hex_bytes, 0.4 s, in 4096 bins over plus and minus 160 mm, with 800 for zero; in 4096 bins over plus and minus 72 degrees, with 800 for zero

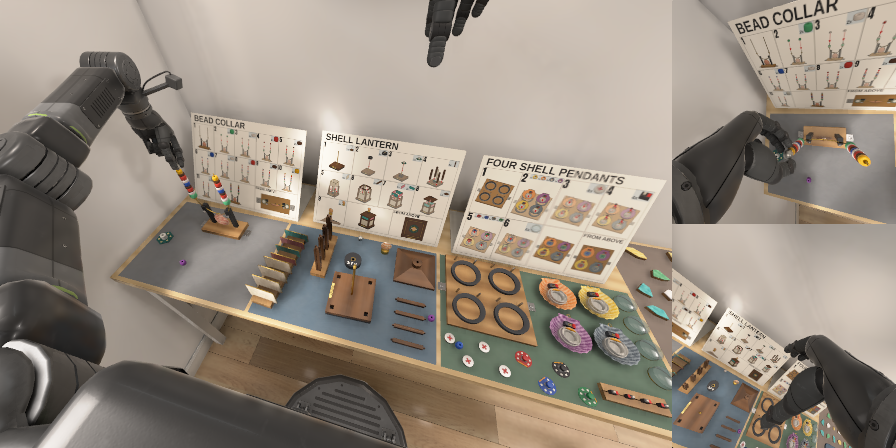R 116 78 347, 0 100 0, 25 0 97, 96, tips 15 -12 123, 21 106 124, 4 106 125, -13 107 122, -28 104 102. L -434 401 553, 18 86 -47, 31 -50 -81, 17, tips 15 -30 125, 24 -63 125, 6 -63 125, -10 -41 65, -21 -39 59. Base. Head 15 49. Camera 656, 0 76 65, 100 0 0

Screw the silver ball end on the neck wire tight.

8008008008008008000008008008008008008008008008008008008008008008007EB80F810802ABB351D23800800800800800800800800800800800800800800800800800800800800
